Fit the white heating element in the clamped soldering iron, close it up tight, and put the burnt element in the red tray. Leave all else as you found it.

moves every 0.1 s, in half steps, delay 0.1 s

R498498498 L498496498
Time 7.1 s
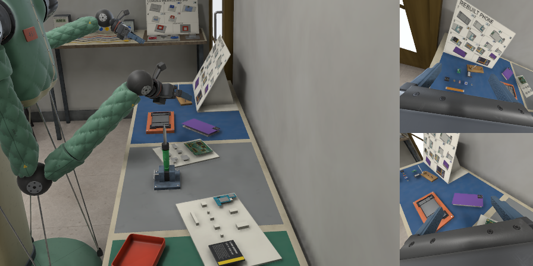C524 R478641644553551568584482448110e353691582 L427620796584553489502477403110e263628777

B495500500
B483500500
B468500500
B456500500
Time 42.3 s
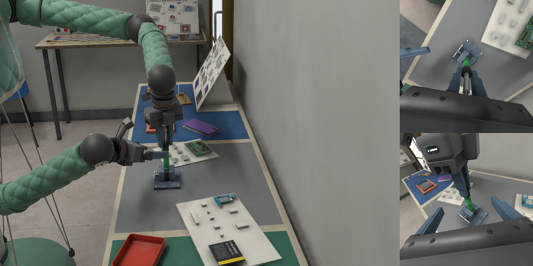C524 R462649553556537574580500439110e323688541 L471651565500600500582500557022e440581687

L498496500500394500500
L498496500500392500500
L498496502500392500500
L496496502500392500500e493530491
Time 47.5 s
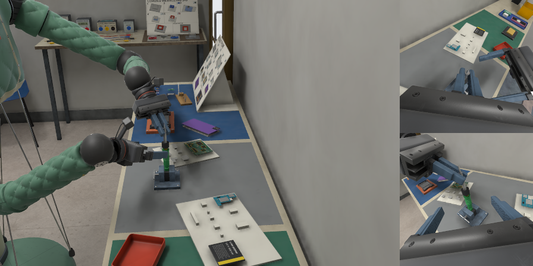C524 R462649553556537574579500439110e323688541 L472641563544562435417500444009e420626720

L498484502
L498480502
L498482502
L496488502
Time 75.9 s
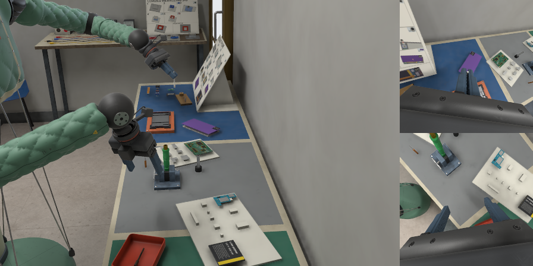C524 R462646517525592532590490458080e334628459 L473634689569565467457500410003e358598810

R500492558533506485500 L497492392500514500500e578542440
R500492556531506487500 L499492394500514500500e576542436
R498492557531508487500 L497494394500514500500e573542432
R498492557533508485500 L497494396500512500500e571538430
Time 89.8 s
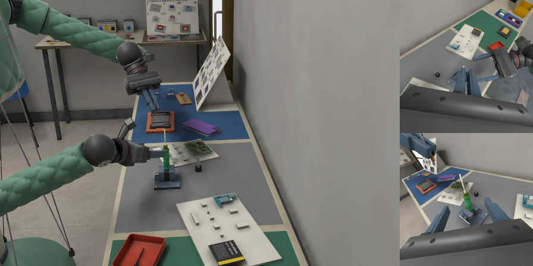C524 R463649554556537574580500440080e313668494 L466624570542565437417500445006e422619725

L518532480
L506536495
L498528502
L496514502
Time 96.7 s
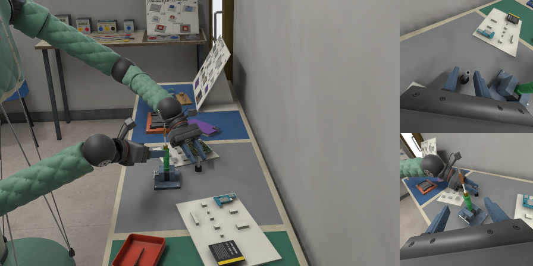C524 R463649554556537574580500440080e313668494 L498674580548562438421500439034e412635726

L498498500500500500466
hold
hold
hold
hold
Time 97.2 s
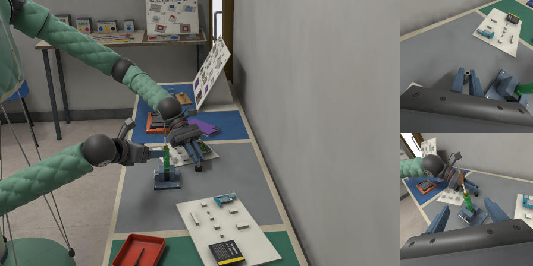C524 R463649554556537574580500440080e313668494 L498674580548563438421500439013e412635725

hold
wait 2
L496492502
L496486502
L498480502
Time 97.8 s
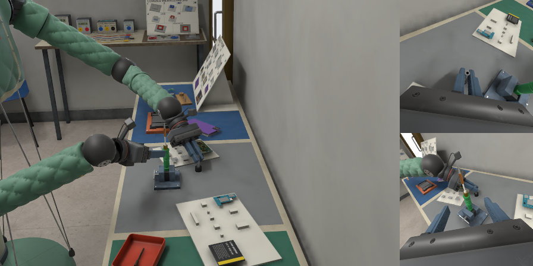C524 R463649554556537574580500440080e313668494 L498674580548563438421500439009e412635725

L498470502e512486497
L498450500e518478498
L498426500e522470500
L498408502e524462502
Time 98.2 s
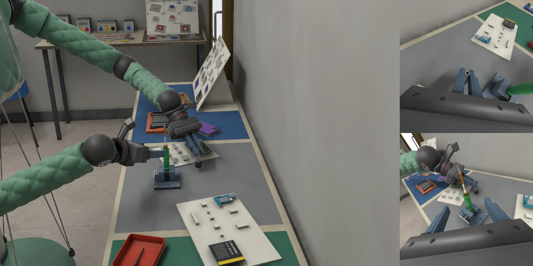C524 R463649554556537574580500440080e313668494 L498665580548563438421500439009e414632726

L496396502e526456501
L496394500e528454499
L494394499e528456497
L485394493e527456493
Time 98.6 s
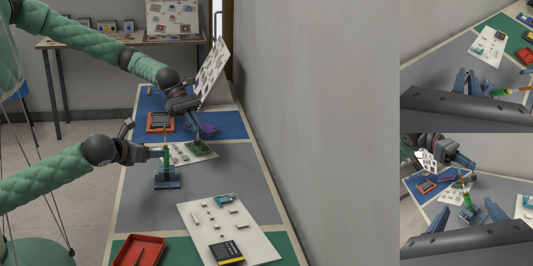C524 R463649554556537574580500440080e313668494 L498643580548562438421500439009e419623728

L474400487e525460489
L462408478500502500500e522466482
L449412469500504500500e522470478
L436424462500506500500
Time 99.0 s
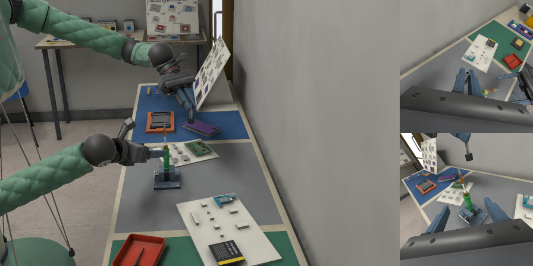C524 R463649554556537574580500440080e313668494 L491622576547563438420500439009e424615727

L429440457500506500500
L425460453500506500500
L427484457500506500500
L455516474
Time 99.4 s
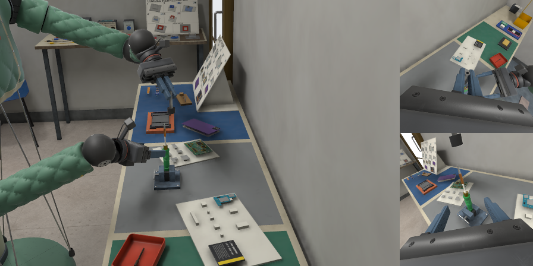C524 R463649554556537574580500440080e313668494 L478612567545563436418500443009e427611721

L483538492
L496538500
L498528504e494512501
L496522502
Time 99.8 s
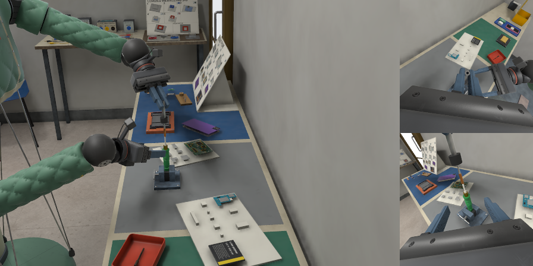C524 R463649554556537574580500440080e314668494 L472619563544563435417500444009e426616718

L496522502
L498520502
L498516502
L498506502
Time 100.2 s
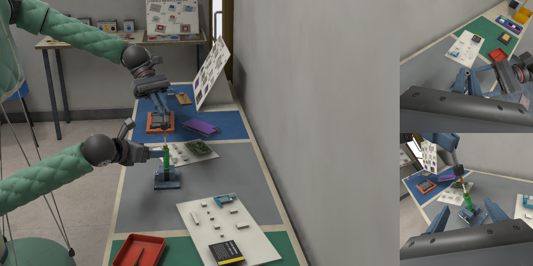C524 R463649554556537574580500440080e313668494 L472624563544563436417500444009e424618719

hold
hold
hold
L498500502
L498504502
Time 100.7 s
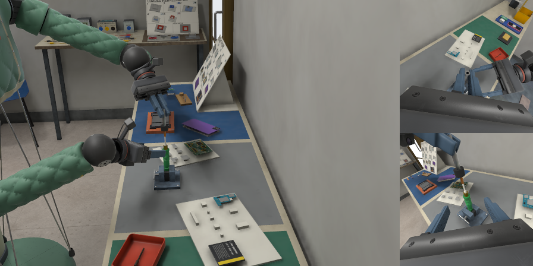C524 R463649554556537574580500440080e313668494 L472625563544563436417500444009e424619719

L496506502
L496504502
L498502502
L498502502
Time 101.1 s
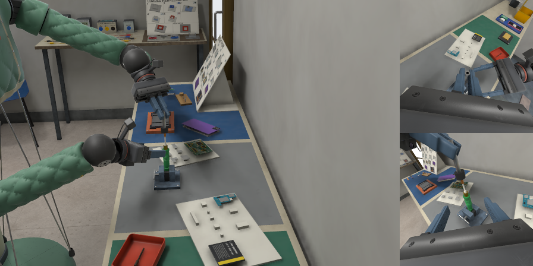C524 R463649554556537574580500440080e313668494 L472627563544563436417500444009e424620719

L496502502
L496500502
hold
L498498502
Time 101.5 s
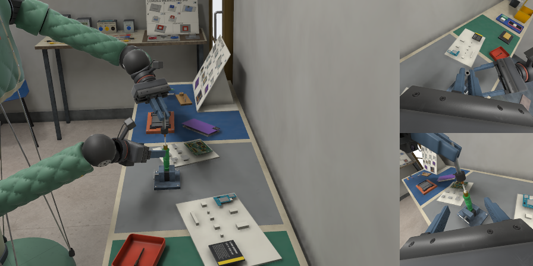C524 R463649554556537574580500440080e313668494 L472627563544563436417500444009e423620719

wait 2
L498508502
L498520502
L498528502
L498530502
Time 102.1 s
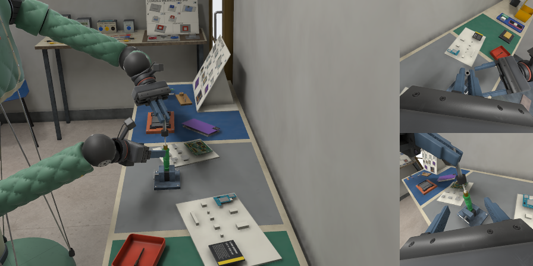C524 R463649554556537574580500440080e313668494 L472630563544563436417500444009e422622719

L498528502
L498526502e496508498
L498522502
L498514502
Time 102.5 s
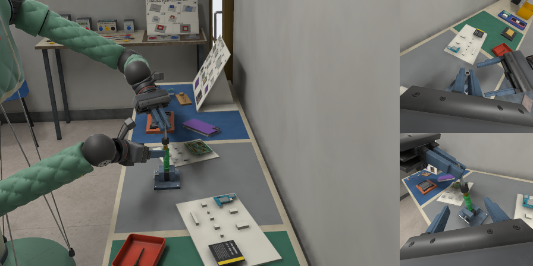C524 R463649554556537574580500440080e313668494 L472637563544563436417500444009e421625720

L496510502
L496506502
hold
L498498502
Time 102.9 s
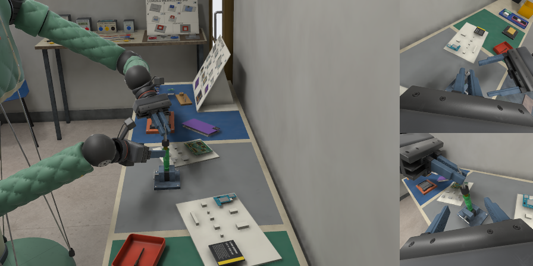C524 R463649554556537574580500440080e313668494 L472640563544563436417500444009e420626720

hold
hold
hold
L496496502500500500525
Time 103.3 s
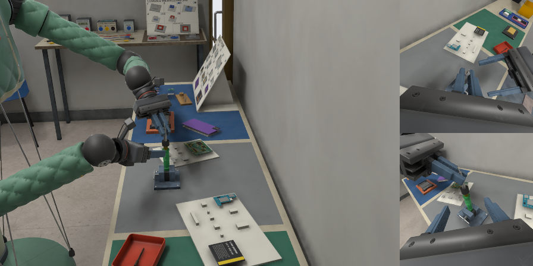C524 R463649554556537574580500440080e313668494 L473641563544563436417500444009e420626720

hold
hold
hold
hold
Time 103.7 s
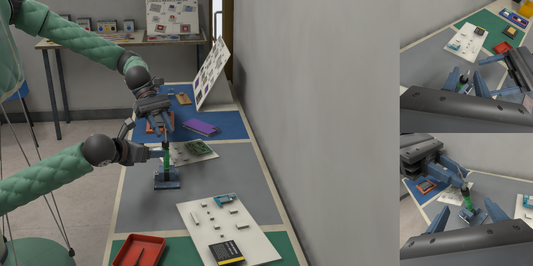C524 R463649554556537574580500440080e313668494 L472641563544563436417500444034e420626720

hold
L498498502504500502500
L498500502509500505500
L498504500517500512500
L498508500524500518500
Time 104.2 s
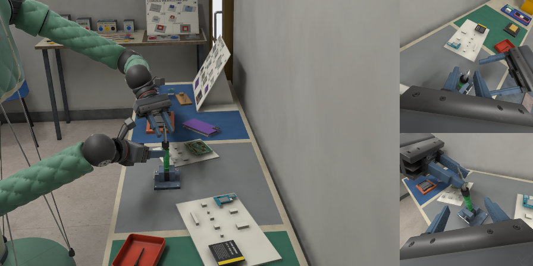C524 R463649554556537574580500440080e313668494 L472641563543565438417500444034e421625719

L498506500528500519500
L496506502530500519500
L496506504530500519500
L496506504530500521500
